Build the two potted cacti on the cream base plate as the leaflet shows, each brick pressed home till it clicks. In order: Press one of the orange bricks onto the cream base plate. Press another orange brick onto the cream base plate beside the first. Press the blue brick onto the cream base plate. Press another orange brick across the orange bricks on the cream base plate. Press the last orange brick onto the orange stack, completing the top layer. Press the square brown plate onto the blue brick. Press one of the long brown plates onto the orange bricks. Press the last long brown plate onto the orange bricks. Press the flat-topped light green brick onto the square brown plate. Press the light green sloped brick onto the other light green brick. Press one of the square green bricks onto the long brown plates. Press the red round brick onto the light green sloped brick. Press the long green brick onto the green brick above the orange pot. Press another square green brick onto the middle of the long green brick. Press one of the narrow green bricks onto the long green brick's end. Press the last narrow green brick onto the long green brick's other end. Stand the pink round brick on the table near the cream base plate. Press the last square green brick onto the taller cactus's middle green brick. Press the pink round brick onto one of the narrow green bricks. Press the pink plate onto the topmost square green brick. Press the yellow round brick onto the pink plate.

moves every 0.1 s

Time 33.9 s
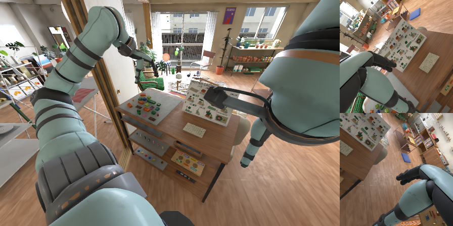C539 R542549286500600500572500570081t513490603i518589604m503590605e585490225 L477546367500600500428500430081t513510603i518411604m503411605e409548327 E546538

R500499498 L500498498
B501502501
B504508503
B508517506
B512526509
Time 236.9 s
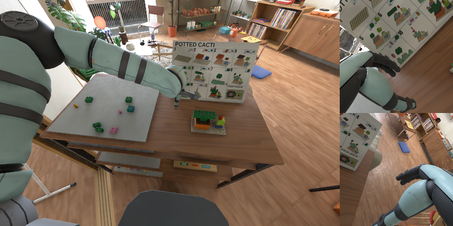C551 R603530314496600493552509585081t513490603i518589604m503590605e627516238 L504595346501600501488501401055t513495604i520428605m506427606e435520309 E507543

L451504519500498500500e461504495
L451505519
L451505519500499501500
L451505519500499501500
L451505519500498500500
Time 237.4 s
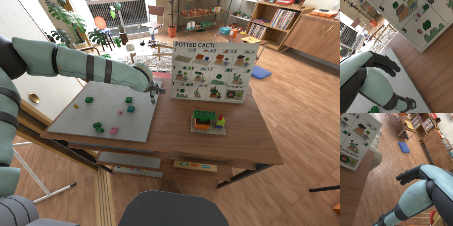C551 R603530314496600493552509585081t513490603i518589604m503590605e627516239 L477599358500600500490500400055t513495604i520428605m506427605e414524305 E507543

L451505519
L451504519500499500500
L451504519e480504488
L453505519500499501500
L456505518500498501500
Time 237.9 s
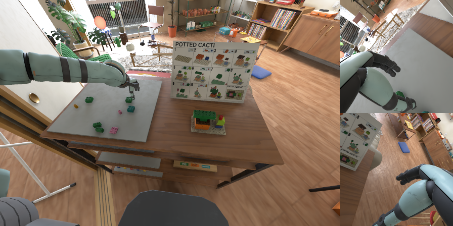C551 R603530314496600493552508585081t513490603i518589604m503590605e627516239 L450602369500600500492500400055t513495604i520428605m506427606e400527298 E507543

L461507515
L468509511
L479512507501499500500
L489513504
L496508501
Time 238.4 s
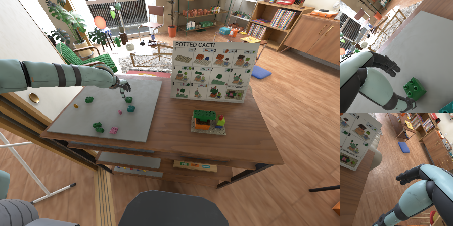C551 R603530314496600493552508585081t513490603i518589604m503590605e627516239 L438609374500600500494500400055t513495604i520428605m506427605e396531296 E507543

L499502499
hold
hold
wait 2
L501499499
hold
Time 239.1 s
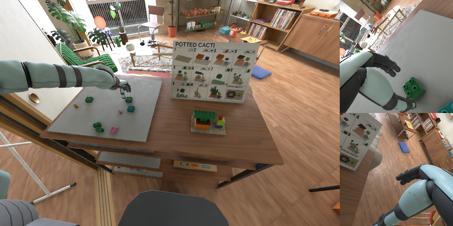C551 R603530314496600493552508585081t513490603i518589604m503590605e627516239 L438609374500600500494500400055t513495604i520428605m506427606e396532297 E507543

hold
L500498499
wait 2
L500507499t500494500i500506500m500505500
L500514499
L500514499m500505500
L500512499t500495500i500505500m500505500
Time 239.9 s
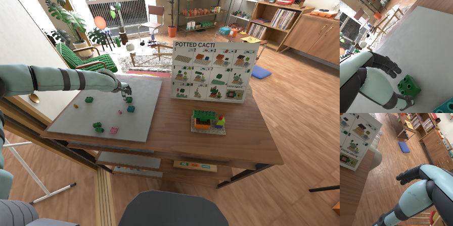C551 R603530314496600493552508585081t513490603i518589604m503590605e627516239 L438614374500600500494500400045t513490604i520433605m506431606e397535298 E507543

L500508499i500505500m500505500
L500504498t500496500i500505500m500506500
Lt499496500i500505500m500506500
L500499499t499496500i500505500m500506500
Lt500496500i500505500m500506500
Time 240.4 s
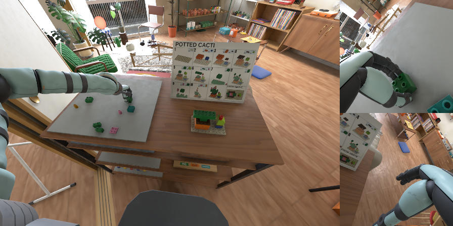C551 R603530314496600493552508585081t513490603i518589604m503590605e627516239 L438617374500600500494500400032t513484605i520440605m506440606e397536298 E507543

Lt500496500i500505500m500506500
Lt500501500i500502500m500501500
L500496499t501491498i499503499m499504498
L500488499t502481495i499507498m499508496
L500478499t502474492i499510497m499511495e501486498
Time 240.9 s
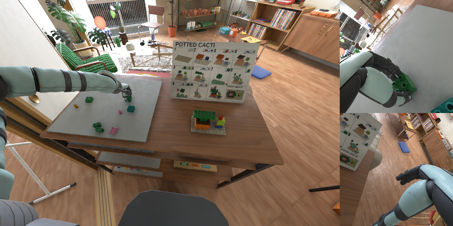C551 R603530314496600493552508585081t513490603i518589604m503590605e627516238 L438614374500600500494500400027t513482604i520443605m505443605e397535298 E507543

L501472498i499511497
L505470496t502476493i498512497m500512496
L515469492
L524469489499501500500
L534476485
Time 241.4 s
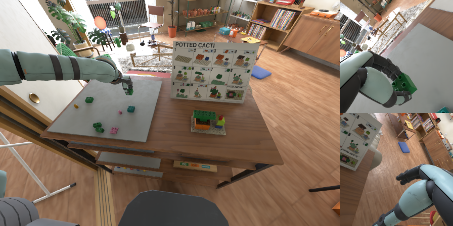C551 R603530314496600493552508585081t513490603i518589604m503590605e627516239 L447598370500600500493500400026t513482604i519443605m506443605e397527296 E507543

L543484481500501500500
L546489480
L547492480500501500500e526490513
L547494479
L546494479500501500500
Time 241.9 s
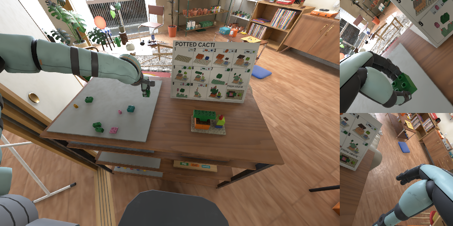C551 R603530314496600493552508585081t513490603i518589604m503590605e627516239 L472593360500600500492500400026t513482604i519443605m506443605e408521301 E507543

L546494479
L546494479499501499500
L546494480
L546494479500501500500
L546494479e540493506
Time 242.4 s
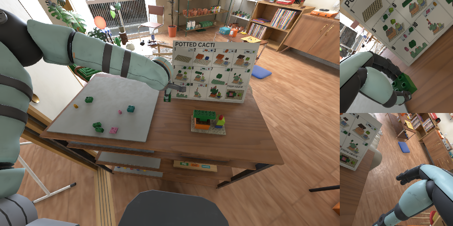C551 R603530314496600493552508585081t513490603i518589604m503590605e627516239 L499591349500600500490500400026t513482604i519443605m506443605e427517307 E507543

L546494480500502500500e542494504
L546494480e542497502
L545494479e543497499
L543494480500501499500t501476492i499512496
L541494481
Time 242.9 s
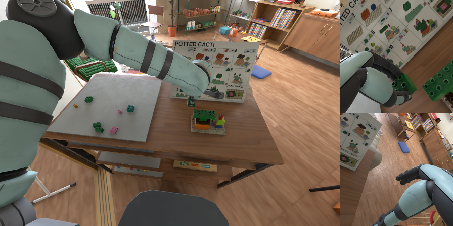C551 R603529314496600493552509585081t513490603i518589604m503590605e626516239 L524588338500600499488499401026t512482604i519443605m506443605e450514307 E507543

L537498483
L530501486
L520506490501501499500
L511511493
L504510497
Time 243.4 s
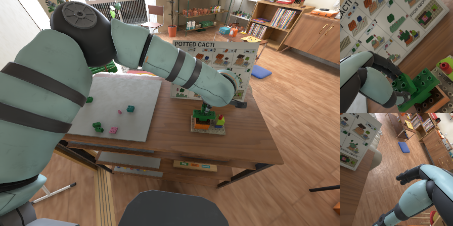C551 R603529314496600493552508585081t513490603i518589604m503590605e626516239 L537592332500600500487500401026t512482604i520443605m506443605e465517305 E507543

L500506499
L499503499
L499501498
hold
L499500499
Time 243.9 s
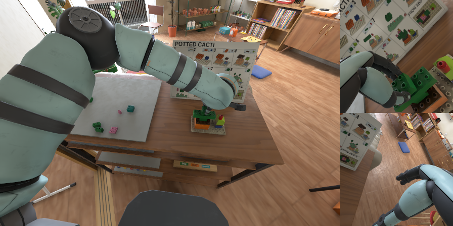C551 R603529314496600493552508585081t513490603i518589604m503590605e626516239 L537594332500600500487500401026t512482604i520443605m506443605e466518306 E507543

hold
hold
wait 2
L498498499
L497498499
hold
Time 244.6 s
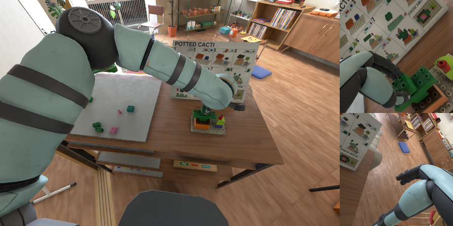C551 R603529314496600493552508585081t513490603i518589604m503590605e626516239 L537594332500600500487500401026t512482604i520443605m506443605e465518306 E507543

hold
Lt503476493i499511497
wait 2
L499500499501499500500
L500502500502497499500
L499502500
L498501499
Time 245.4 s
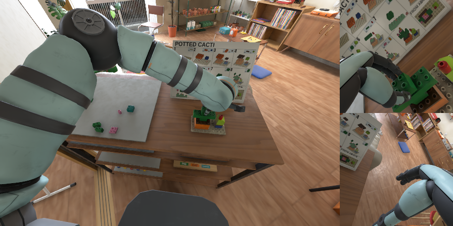C551 R603529314496600493552508585081t513490603i518589604m503590605e626516239 L537595333501600502490502401026t512482604i520443605m506443605e466519305 E507543

L498500498
L499499498
L500499499
L501499500
L500499500
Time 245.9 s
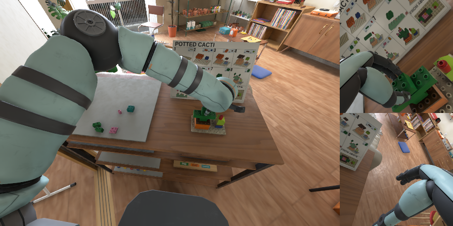C551 R603529314496600493552508585081t513490603i518589604m503590605e626516239 L537596333501600502490502401026t512482604i520443605m506443605e467519305 E507543

L498500500
L498503500
L498506499
L498507499
L499507499
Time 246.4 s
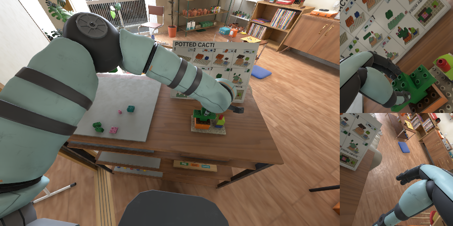C551 R603529314496600493552508585081t513490603i518589604m503590605e626516239 L537597333501600502490502401026t512482604i520443605m506443605e467520306 E507543

hold
hold
L498502499
L498500499
L498499499
hold
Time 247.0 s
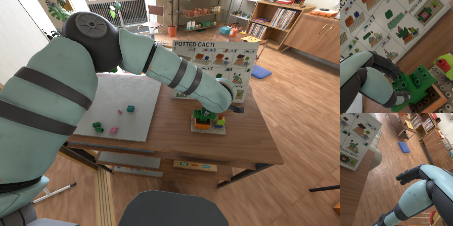C551 R603530314496600493552509585081t513490603i518589604m503590605e626516239 L537596333501600502490502401026t512482604i520443605m506443605e466520306 E507543

hold
L499499499t503482496i499509498m499510497
Lt501494499i500503499m499503499
L499498499t500501500i500499500m500499500
L499497499t500501500m500499500
L499489499t500501500i500498500m500498500
L497480499t500502500i500498500m500498500
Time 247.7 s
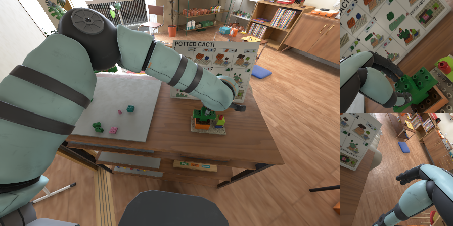C551 R603529314496600493552509585081t513490603i518589604m503590605e626516239 L537594333501600502490502401030t512484604i521441605m506441606e466519305 E507543

L487477498500504500500t500505500i500494500m500493500
L476480498500508500500t500510500i500489500m500489500
L462490499499511500500i500488500m500488499
L452500499499512500500
L447504499499513500500i499496500
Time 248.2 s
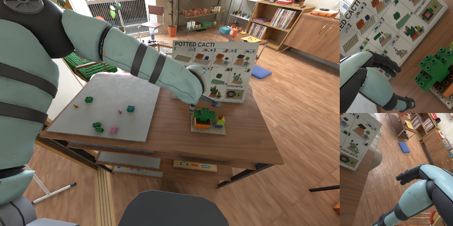C551 R603529314496600493552509585081t513490603i518589604m503590605e626516239 L519588332502600501472502404053t512493604i521428605m506428605e446514307 E507543

L446506498499513501500
L447506497500513501500m499500500e441507494
L447506498500513501500e440507488
L447506498499513501500e441509483
L447507498499513501500e443510478
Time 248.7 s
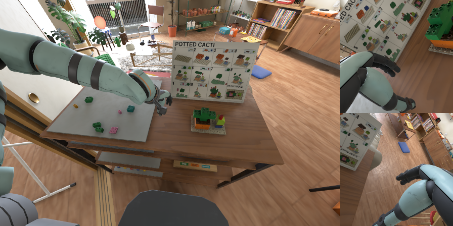C551 R603530314495600493552509585081t513490603i518589604m503590605e627516239 L490592332501600501449501414054t512494604i520428605m505427605e413518303 E507543

L447507498499513500500e446508472
L446507498499513500500
L447506498499513501500
L448506498499513501500
L448506499500513500500
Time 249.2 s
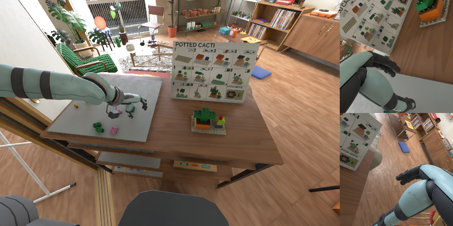C551 R603530314496600493552509585081t513490603i518589604m503590605e627516239 L461596331501600500429501430054t512494604i520428605m505427605e387522284 E507543

L448505499500513500500
L448505498500514501500
L448506498500514501500
L448506499499514501500
L448506499499514501500
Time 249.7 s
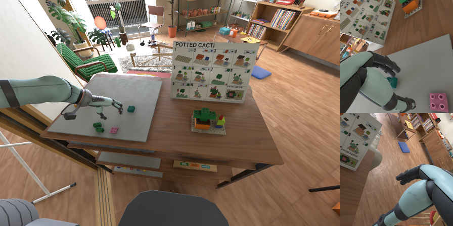C551 R603530314496600493552508585081t513490603i518589604m503590605e627516239 L432600331501600500414501450054t512494604i520428605m505427605e375526267 E507543

L450506498500513501500
L453506498500513501500
L460508498500512501500
L468510499500509500500
L479513499499507501500
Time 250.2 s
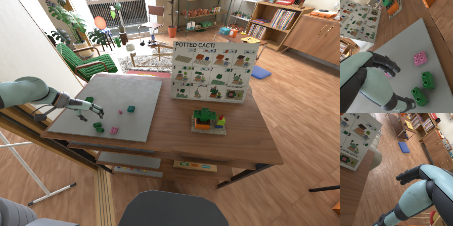C551 R603530314496600493552508585081t513490603i518589604m503590605e627516239 L410605330501600500405501468054t512494604i520428605m505427605e373528262 E507543

L489514499500506501500
L496509499
hold
hold
hold
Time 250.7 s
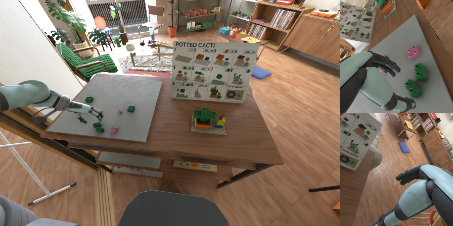C551 R603530314496600493552508585081t513490603i518589604m503590605e627516239 L408609330500600500404500472054t512494604i520428605m505427605e373530264 E507543

L500498499
hold
L500503499t500494500i500505500m500505500
L501511499500499500500e503501508
L502515499m500505500
L501513499t500495500i500505500m500505500
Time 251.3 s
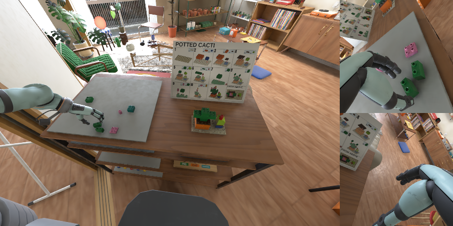C551 R603530314496600493552508585081t513490603i518589604m503590605e627516239 L409613330500600500404500471045t512489604i520432605m505432605e374530266 E507543

L500509498t500496500i500505500m500505500
L500505498t500496500i500505500m500505500
L500502499t500496500i500505500m500505500
Lt500496500i500505500m500504500
L501499499t500496500i500505500m500504500
